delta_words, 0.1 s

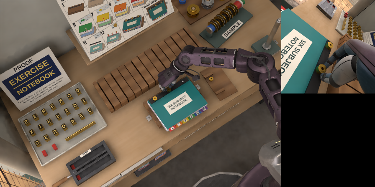R -5 1327 563, 0 100 0, -89 0 -45, 3, tips 10 28 104, 14 49 105, 6 38 59, -8 34 53, -18 34 47. Base. Camera 1413, -8 92 38, 100 9 0

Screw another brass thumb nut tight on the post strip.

R right 1 near 2 tipaway 0 open 10t504492501i499506501m500500500r500500499l500500499 B500500500
